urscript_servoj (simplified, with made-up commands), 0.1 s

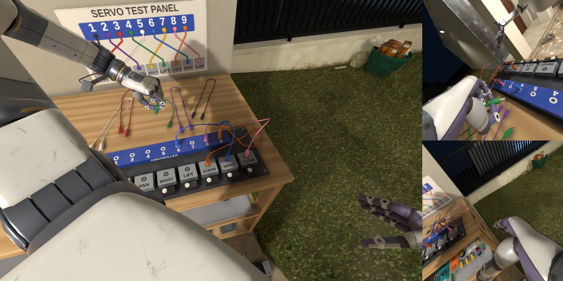R joints 14 67 -25 127 -91 40 -130, 426 -143 106, -21 82 -53, 98 15 -15, 96, tips 15 -12 123, 21 106 124, 4 106 125, -13 107 122, -28 104 102. L joints -2 124 -48 96 16 67 46, 355 488 129, 19 -26 -95, -36 88 -31, 2, tips 18 -34 106, 19 -57 107, 6 -45 63, -10 -43 56, -22 -42 51. Torso joints 619. Base. Head 40 50. Camera 109 49 526, 49 41 -77, 64 -77 0
right: servoj([0.2408, 1.1730, -0.4336, 2.2251, -1.5893, 0.6988, -2.2635])
right: rq_move(0)
right: set_thumb([0.015, -0.012, 0.123])
right: set_index([0.021, 0.106, 0.124])
right: set_middle([0.004, 0.106, 0.125])
right: set_ring([-0.013, 0.107, 0.122])
right: set_little([-0.028, 0.104, 0.102])
left: servoj([-0.0308, 2.1640, -0.8446, 1.6826, 0.2774, 1.1653, 0.8066])
left: rq_move(251)
left: set_thumb([0.018, -0.034, 0.106])
left: set_index([0.019, -0.057, 0.107])
left: set_middle([0.006, -0.045, 0.063])
left: set_ring([-0.010, -0.043, 0.056])
left: set_little([-0.022, -0.042, 0.051])
set_torso([0.619])
set_base([0.000, 0.000, 0.0000])
set_head([0.6964, 0.8742])

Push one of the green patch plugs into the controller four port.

right: servoj([0.2437, 1.1703, -0.4354, 2.2237, -1.5914, 0.7015, -2.2620])
left: servoj([0.0049, 2.1658, -0.8496, 1.6909, 0.2707, 1.1864, 0.7662])
left: rq_move(255)
left: set_thumb([0.018, -0.040, 0.103])
left: set_index([0.020, -0.052, 0.104])
left: set_little([-0.021, -0.041, 0.051])
set_base([0.000, 0.000, 0.0003])
set_head([0.6938, 0.8727])
